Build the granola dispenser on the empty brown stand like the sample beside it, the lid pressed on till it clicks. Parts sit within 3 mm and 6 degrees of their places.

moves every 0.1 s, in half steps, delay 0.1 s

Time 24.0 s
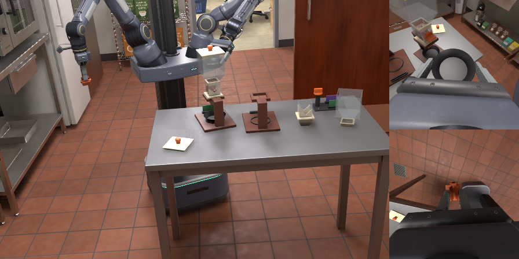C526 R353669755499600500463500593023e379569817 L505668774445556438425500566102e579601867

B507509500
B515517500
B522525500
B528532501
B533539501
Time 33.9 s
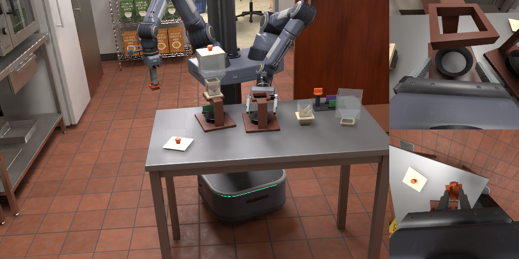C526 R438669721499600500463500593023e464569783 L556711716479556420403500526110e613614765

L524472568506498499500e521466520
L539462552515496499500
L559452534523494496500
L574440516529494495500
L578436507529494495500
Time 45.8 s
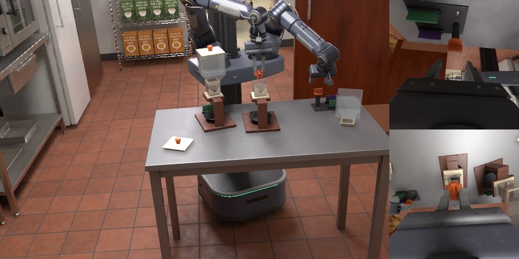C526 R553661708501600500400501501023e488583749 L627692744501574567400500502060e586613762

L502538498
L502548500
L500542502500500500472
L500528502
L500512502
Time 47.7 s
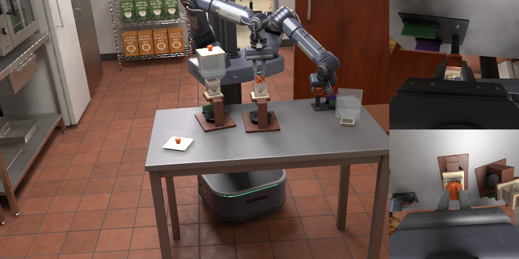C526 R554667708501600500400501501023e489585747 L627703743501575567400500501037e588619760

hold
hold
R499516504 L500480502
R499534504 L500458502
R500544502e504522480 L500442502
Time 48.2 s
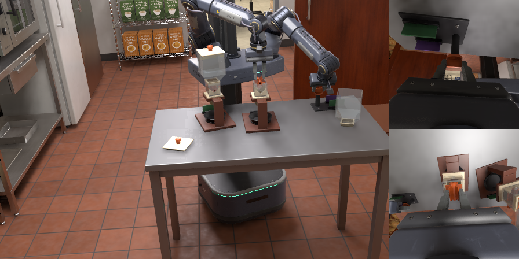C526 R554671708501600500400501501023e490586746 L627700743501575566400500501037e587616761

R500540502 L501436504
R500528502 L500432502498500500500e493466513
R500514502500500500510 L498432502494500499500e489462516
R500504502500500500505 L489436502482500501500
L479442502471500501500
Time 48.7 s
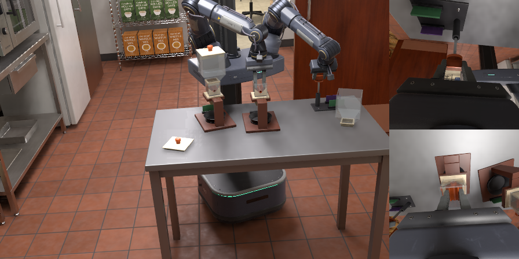C526 R554679708501600500400501501023e490589743 L627685743501576565400500501037e586608764

R498502502 L458460504463500501500
L439484509461500501500
R500500502500500500495 L429500511461500501500e447434565
L427508510463500501500e449444566
L429510511463500501500e457450567
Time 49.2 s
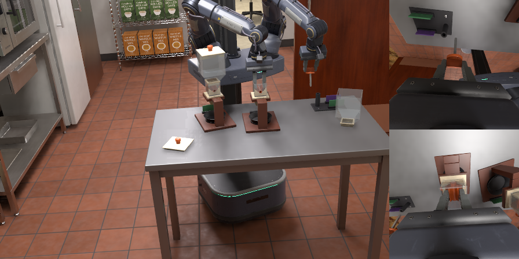C526 R554679708501600500400501501026e490589743 L615677744500593538400500501037e575586780

R500496502 L429510511461500501500e462452572
R500480502 L429508511461500501500e465456575
R500460502 L429508511461500501500
R502440502 L427508510461500501500
R498430502 L429506511461500501500
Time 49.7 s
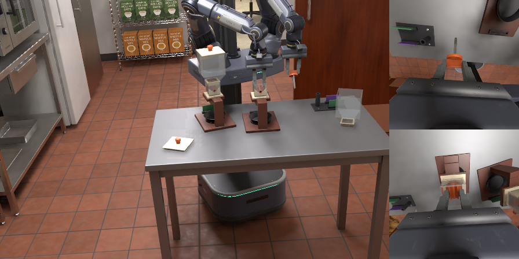C526 R553675707501600500400501501026e490588744 L596680746500600504400500501037e565574799

R488420498500496500500 L429506509461500501500
R473416495500492500500 L429506509461500501500
R442432483500490502500e461482523 L429504511461500501500
R417458474500490502500e449490521 L431504511461500501500
R402470469500488500500 L429504511461502501500
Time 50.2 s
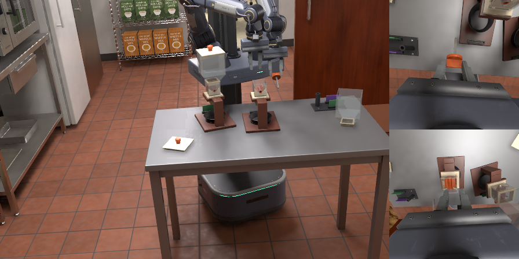C526 R547656706501600500400501496026e485582751 L577682749500595469400500501037e562567816

R402470469500488500500 L431504509461500501500
R404466469500490502500 L432500503461500501500
R412464473500492502500 L437498490461500501500
R429464478500492502500 L450496466461500501500
R454472487500494502500 L470494445467502502500
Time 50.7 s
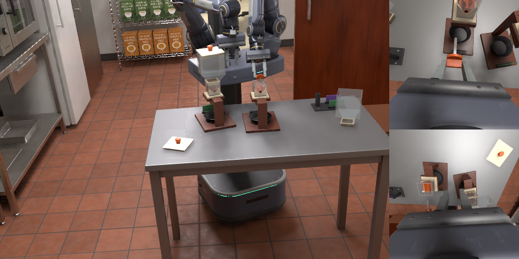C526 R522647697500600500401500487026e473579758 L558684749500578438400501501037e568566815

R477484494 L486494444477502502500
L498496457
R501496504500500500500 L502496478
L501498494498500500500
hold
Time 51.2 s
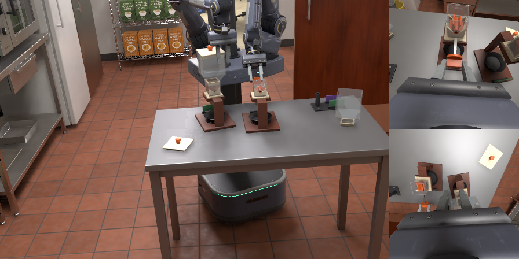C526 R515644695500600500401500484026e471579759 L554683738499567426400500502037e566570806

hold
L502498502
hold
R504500503
L502498502
R504498503
hold
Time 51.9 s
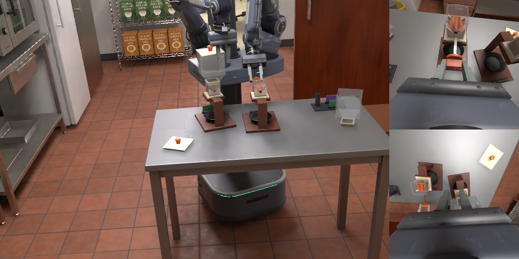C526 R516644695500600500401500484026e471579759 L554683738499567426400500502037e566570806

hold
hold
L502498490
L500498478
L500498467
L501498465
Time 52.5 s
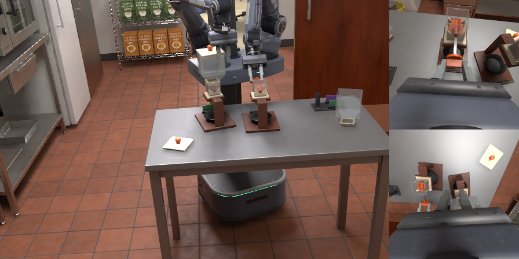C526 R516644695500600500401500484026e471579759 L554683733499567426400500502037e566571804

L501498465
L501498464
L501498464
L501498464
L501498465
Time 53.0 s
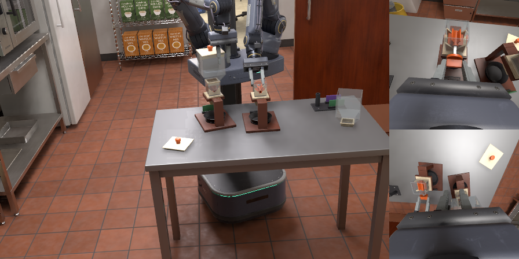C526 R516644695500600500401500484026e471579759 L554683723499567426400500502037e566573800

L500498467
L502498480
hold
hold
hold
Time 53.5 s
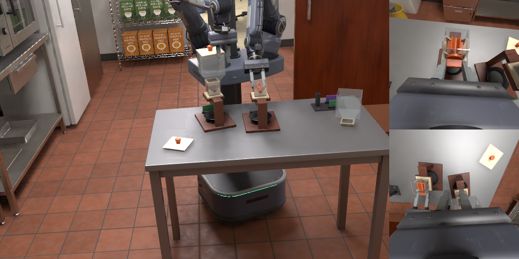C526 R516644695500600500401500484026e471579759 L554683718499567426400500502037e565575798

R483504495500504500520 L502498502500500500519
R462512487500508500500 L501498504
R437528478500512500500e476514495
R424544471500516500500e471520490
R421558468500520500500
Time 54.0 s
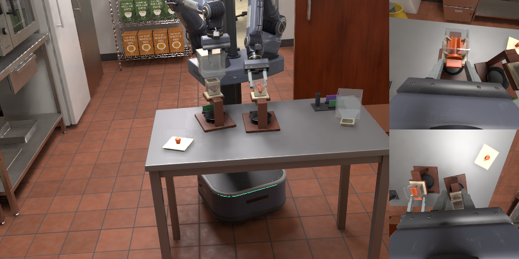C526 R506648691500600500400500491043e468580759 L554683719499567426400500502056e565575798

R422566469498520500500
R426570472498518502500
R426570472500518502500 L501496506
R426574472500520500500 L500490520
R428574472498520500500 L501480539500500500540
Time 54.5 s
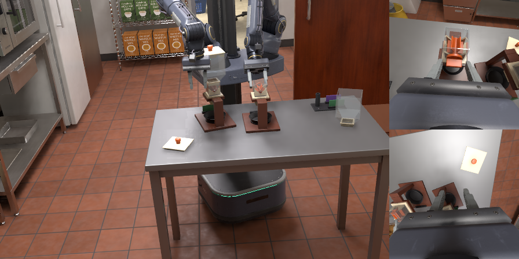C526 R483669681500600501401500511046e461588753 L554682720499567426400500502056e565574799

R432574475498518500500 L505472558502500500540
R435574475500518500500e475552471 L516466564504502499540
R437582476500520502500e475560469 L545468541507506497540
R445584477498520502500e481558470 L577476505509508498540
R455592481498520500500 L596486476511508498534
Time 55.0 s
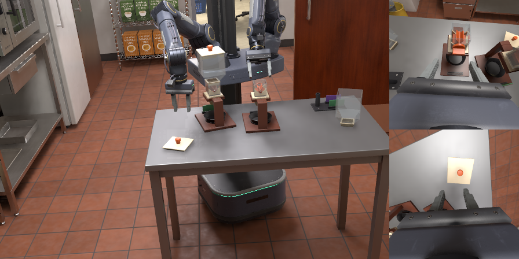C526 R466691674500600500404500528046e455602746 L562675730497570429400501506090e576566810

R466594485500518500500 L599490460513510498500
R479580494500514500500 L599494452511510496500
R492554498498510502500 L597494453511510496500
R498526502498506502500 L595494453511510498500
L597494453511510498500
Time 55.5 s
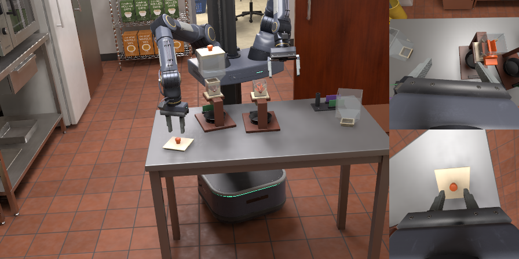C526 R461709672500600500408500539046e454612741 L585673719493577436401503514109e594566805

R500498502 L599494452509508498500
L595494453509508498500
L595494451511510498500e547530468
R502496502 L595494453511510498500e539532465
L595494453508510500500e538536462
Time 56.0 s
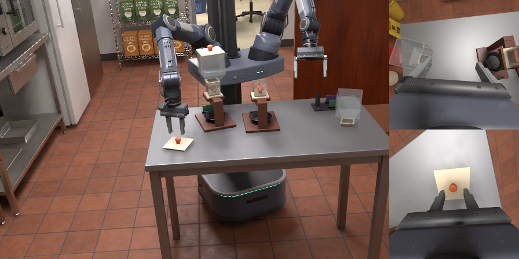C526 R461709672500600500408500539046e454613741 L610672706489583445403503523109e610572799

L597494453508510500500e539544459
L597494451509510498500e539550455
L595496453509510498500e536558450
L590512456509510498500
L581530461508510500500
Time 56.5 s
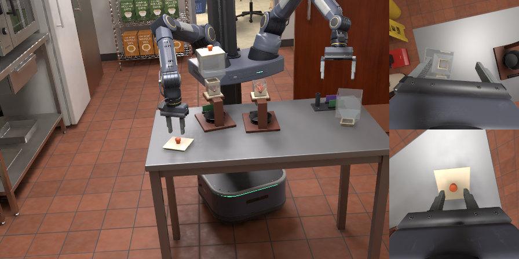C526 R461709672500600500408500539046e454612741 L638673691485588455406501534109e622588785

L552540475506508499500
L524542490504506499500
L504526499
L502508502500500500500
L502498502
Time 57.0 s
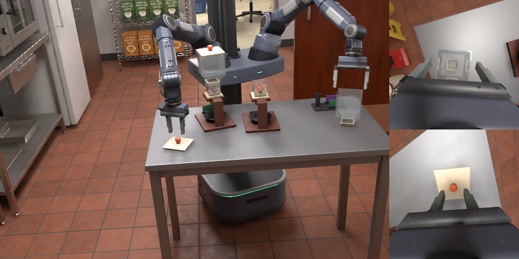C526 R461709672500600500408500539046e454612741 L645681688483590459408500538109e626598779

hold
R502500502 L500502502
R504510501 L500514500
R504522501 L500530498
R502534500 L500544498
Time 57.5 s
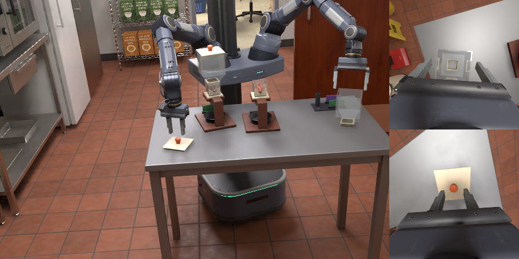C526 R461710672500600500408500539046e454613741 L645683688483590459407500538109e627598779

R502540500 L500552502
R500538502500500500500 L499554504
R502532502500500500468 L501554504
R500518502 L502548502
R502506502 L500540502500500500487
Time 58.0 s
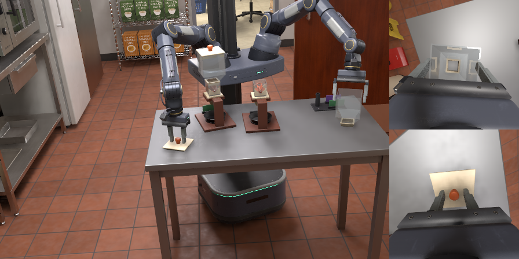C526 R461720672500600500408500539046e454620738 L645698687483590459407500538109e629607775

L500524502
R502498502
L502500502
hold
hold
L502498502500500500495
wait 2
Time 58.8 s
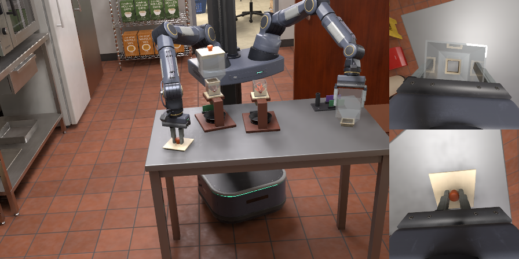C526 R461721672500600500408500539023e455620738 L645701687483590459407500538100e630609774

L500478502
L498454502
L487424504500496500500
L472412509500492500500
L444412514500490500500
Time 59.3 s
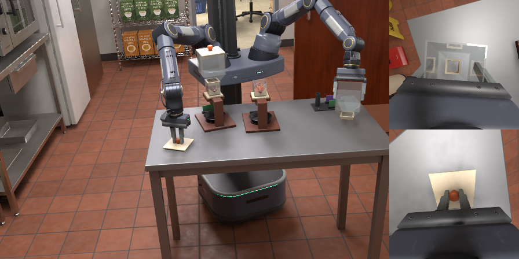C526 R461721671500600500408500539023e455620738 L643691687484590459407500536100e628603776

L423426518500490500500
L409434519500490500500
L407438519500490500500e430442523
L402438520500490500500
L404440520500490500500
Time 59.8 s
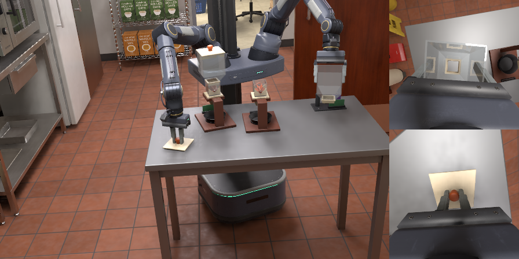C526 R461721672500600500408500539023e455620738 L622672691488590458404500527100e613585784

L404442522502490500500
L408442521502490500500
L404440520500490500500
L406442521500490500500
L404440520500490502500
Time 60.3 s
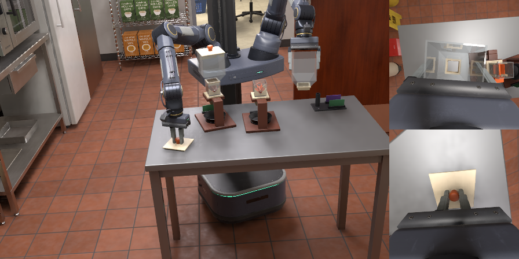C526 R461721672500600500408500539023e455620738 L596657696493590457402500517100e596574793

L406442521500492500500
L406442521500492500500
L406440521498490500500
L406440521498490500500e437494529
L404448520500490500500
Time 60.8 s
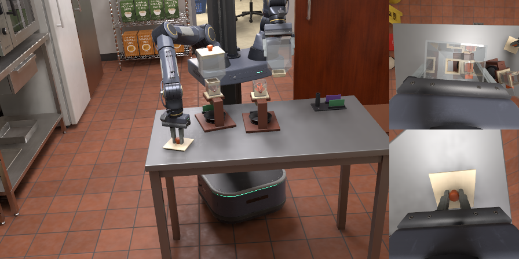C526 R461721672500600500408500539023e455620738 L568640702497590456400501508100e577568804

L415482518500490502500
L434520516500492502500
L463542511500494500500
L487540506
L502524502
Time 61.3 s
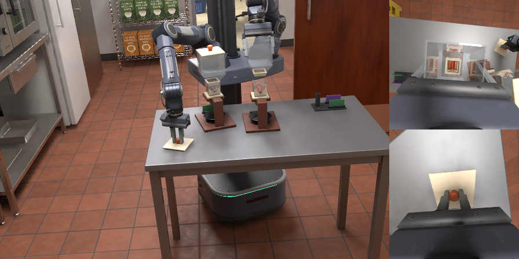C526 R461721672500600500408500539023e455620738 L553644704500590456400501501100e567570805

hold
hold
hold
L502510502
L502522502
L502526502
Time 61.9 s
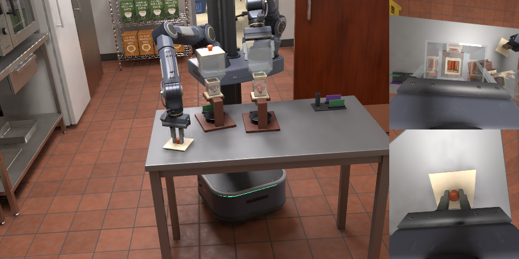C526 R461721672500600500408500539023e455620738 L554648704500590456400500501100e566571804

L501520504498502500500
L501520504
L501518504
L502512502
hold
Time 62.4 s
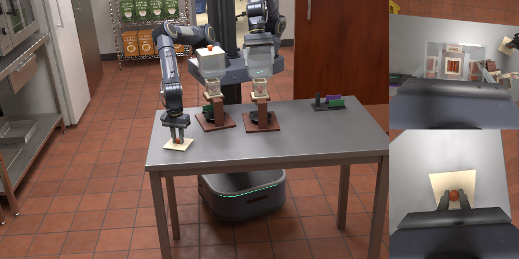C526 R461721672500600500408500539023e455620738 L554653704500590456400501502100e566572803

hold
R502476502 L502502502500500500510
R504452503500498500500
R510420502500494500500e499460516
R517402505500490500500e500452520
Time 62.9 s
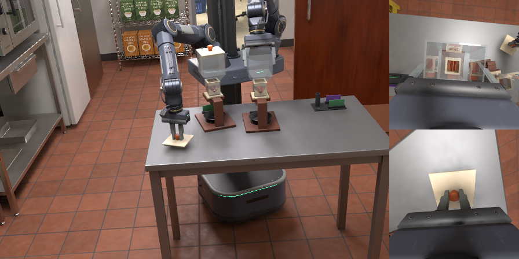C526 R462712672500600500407500537023e455614740 L554654704500590456400500502110e566572802

R525390507500488500500
R535388509500486500500 L501498504
R541388508500486500500
R543390510500486500500 L501496504
R543390510502488500500 L502480511
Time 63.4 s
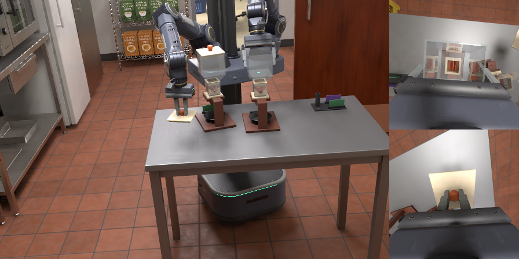C526 R470686673500600500404500527023e457601745 L554654704500590456400501502110e566572803

R543390510502488500500 L502460519
R547390511500490500500e517466516 L501442527
R550396514500490500500 L501436529500500500473
R556400517500490500500 L500432531
R566404519500490500500 L505432536
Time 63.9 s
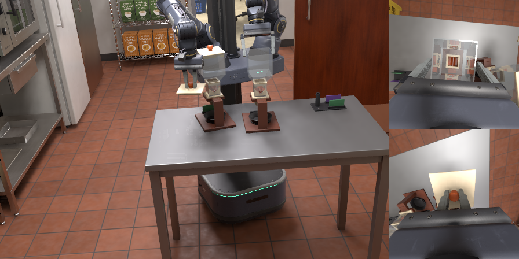C526 R482658675500600500401500517023e462590751 L553641709500590456400501502110e568568809

R573410522500492500500 L516446556502500500500e519478550
R581414526500492500500 L528466577504500501500
R586424529500492500500 L541506585506500501500
R592436532500494500500 L552542577506500499500
R599448535500494500500 L565564563506500499500
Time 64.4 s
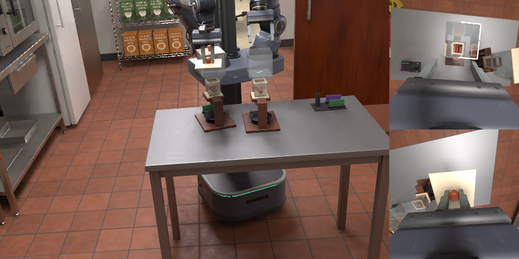C526 R502636681500600500400500509023e471583754 L560635726499591458400500502083e576562823

R603456538500494500500 L576568551
R602462540500494498500e538496493 L582568538504498501500
R602464542500496498500e540498491 L586566531506498499500
R601460546500496500500e546496495 L586568527506500499500
R600456550500496500500 L589566523506500499500
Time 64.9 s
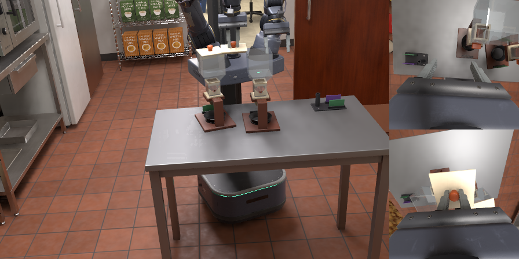C526 R531624692500600500400500504023e484580753 L583655737500593463400500502083e589560826

R593454557 L590566521
R586456559500498500500 L590564517504500501500
R574484559 L591564515504500501500
R560518550500498500500 L591564511506500499500
R531538530 L588562507
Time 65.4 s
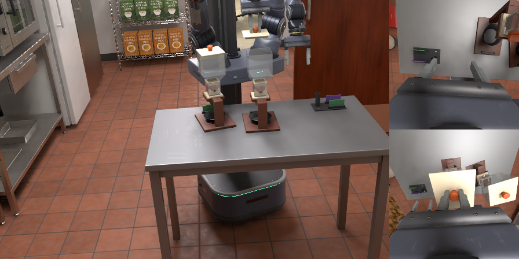C526 R553619706499600500400499502023e494577755 L607672741499595467400500502083e600563817

R510540512 L589562501504500499500
R500526502500500498500 L592560497504500499500
L596558490506500499500
L594554479
L591554471504498501500e551552438
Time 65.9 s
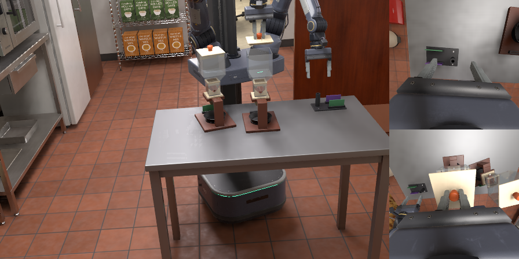C526 R554625708500600500400500502023e493577755 L631688738499596472400500502083e615572802

L581562469504498501500
L571570471504500499500
L544564482504500499500
R497498504 L520552492
L504530499
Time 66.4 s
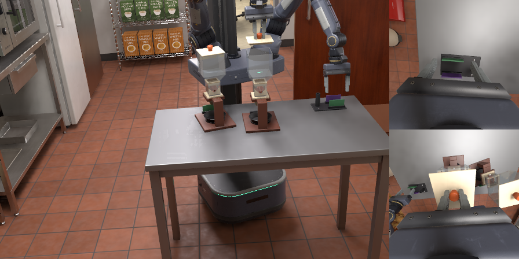C526 R554625708500600500400500502023e493577755 L646704732499597476400499502083e624584791

L500508502
hold
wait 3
R498498502
R496498501 L498498502
hold
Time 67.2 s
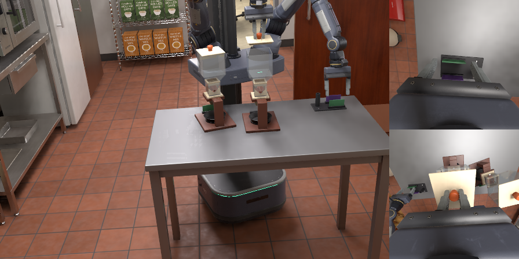C526 R554625708500600500400500502023e493577755 L647706732499597475400500502083e625586788

hold
hold
L498510500
L498526500
L500538500
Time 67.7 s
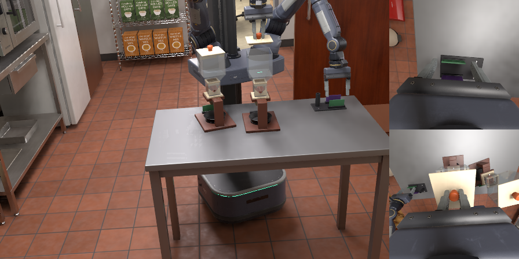C526 R554625708500600500400500502023e492577755 L646708732499597475400500502083e625587788

L500540500
L498540502
L500534502500500500482
L500518502
L500508502
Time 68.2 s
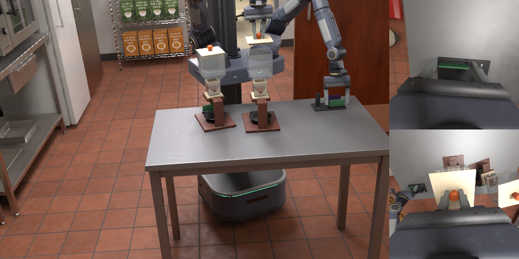C526 R554625707500600500400500502023e492577755 L647718732499597476400500502080e629594783

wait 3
L498500502500500500493
L498500502500500500504
hold
hold
R498514502
R497528504
R497538504
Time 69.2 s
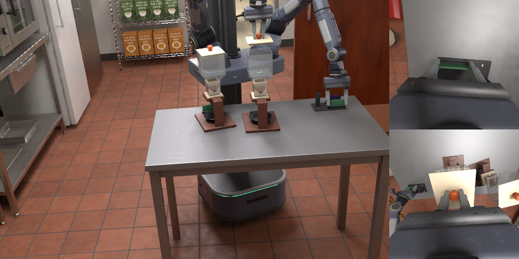C526 R554626708500600500400500502023e492577755 L647718732499597476400500502069e629594783

R498540502e490508490
R500534502
R500526502
R499520504
R498516502
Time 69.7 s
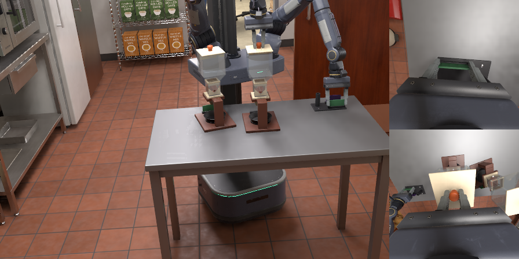C526 R554636708500600500400500502023e490578754 L646718732499597476400500502069e629594783

R498508502
hold
hold
R498514502
R498522502
R498532502
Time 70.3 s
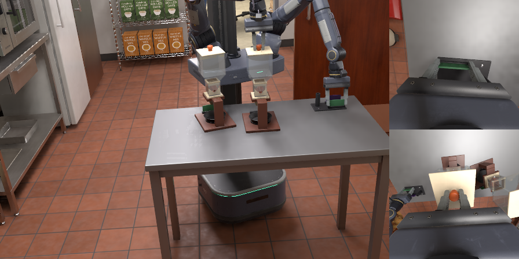C526 R554637708500600500400500502023e490578754 L646718732499597475400500502069e629595783

R498536502
R497538504
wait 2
R498526502
R498514502500500500500
R498500502
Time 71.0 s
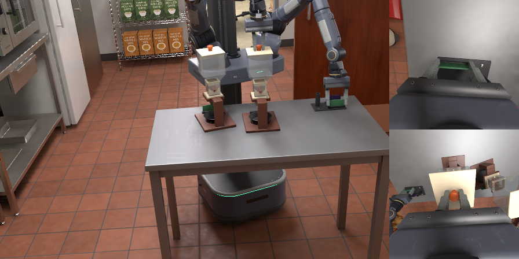C526 R554637708500600499400500502023e490578754 L646718732499597476400500502069e629595783

R498490502
R497488504
hold
R499494504
hold
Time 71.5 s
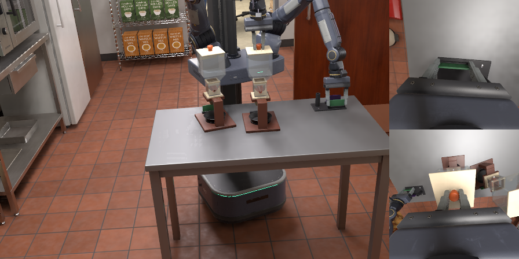C526 R553636708500600499400500502023e490578755 L646718732499597476400500502069e629594783

L500496502
R500502502 L500478502
R500508502500500500521 L498454502
L487430502
R497502504 L473416501
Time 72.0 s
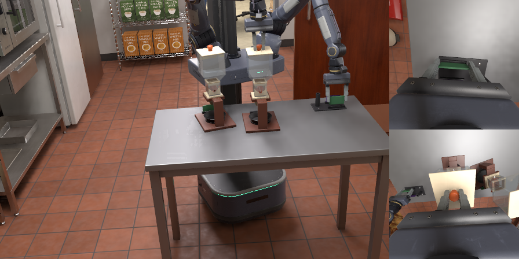C526 R554637708500600499400500502023e490578754 L646712732499597476400500502069e628591785

L444418504
L417436507
L395456506
L389478507
L383492506
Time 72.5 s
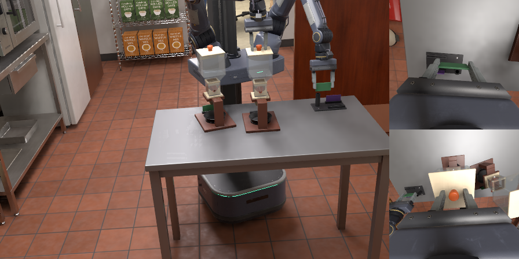C526 R553637708500600499400500502043e490578754 L627696733499597475400500502069e613577792

R500498500 L382500508
R500480502 L384504508e416494492
R500456502 L382506508
R497434504498498500500 L382508508
R494424501498496500500 L386508509
